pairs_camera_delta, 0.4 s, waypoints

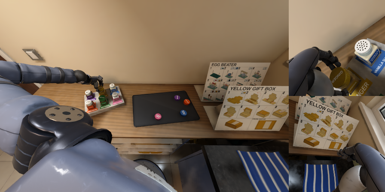R 499 179 196, 0 64 77, 55 -64 53, 96, tips 15 -12 123, 21 106 124, 4 106 125, -13 107 122, -28 104 102. L -343 -61 744, 0 64 77, 1 77 -64, 51, tips 15 -13 124, 24 -80 125, 6 -80 126, -10 -40 66, -21 -39 60. Base. Head 34 50. Camera 635, 0 -64 -77

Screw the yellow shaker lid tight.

R: position x=+0 y=+0 z=+0 rotation rx=+0.0 ry=+0.0 rz=+0.0 | L: position x=+0 y=-1 z=+1 rotation rx=+0.1 ry=-27.3 rz=-33.3 grip=+1 thumb thumb_x=+0 thumb_y=+0 thumb_z=+0 index index_x=+0 index_y=+0 index_z=+0 middle middle_x=+0 middle_y=+0 middle_z=+0 ring ring_x=+0 ring_y=+0 ring_z=+0 little little_x=+0 little_y=+0 little_z=+0 | head pan=-0.1 tilt=+0.0
